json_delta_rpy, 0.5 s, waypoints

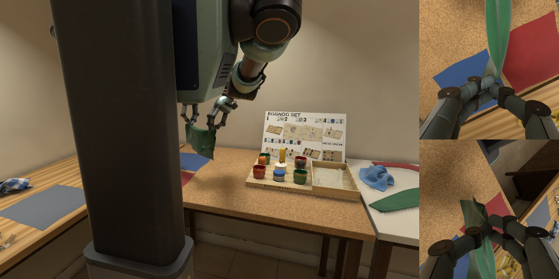R 544 28 260, -42 34 -84, -68 49 54, 0, tips 0 -6 144, 12 7 146, -12 5 145. L 650 177 259, -4 2 -100, -81 58 5, 0, tips 0 9 146, 12 -1 147, -12 -2 146. Base. Camera -466 -265 510, 92 28 -28, 29 -96 -2

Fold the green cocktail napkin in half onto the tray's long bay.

{"right": {"position": {"x": -0.6, "y": -0.3, "z": 0.6}, "thumb": {"thumb_x": 0.0, "thumb_y": 4.9, "thumb_z": -2.2}, "index": {"index_x": 0.0, "index_y": -3.6, "index_z": -1.3}, "middle": {"middle_x": 0.0, "middle_y": -3.5, "middle_z": -1.6}}, "left": {"position": {"x": -0.5, "y": -0.2, "z": 0.7}, "thumb": {"thumb_x": 0.0, "thumb_y": -8.5, "thumb_z": -3.6}, "index": {"index_x": 0.0, "index_y": 7.2, "index_z": -3.4}, "middle": {"middle_x": 0.0, "middle_y": 5.3, "middle_z": -2.5}}, "base": {"forward": 3.4, "left": 2.2, "turn_left": -0.9}}
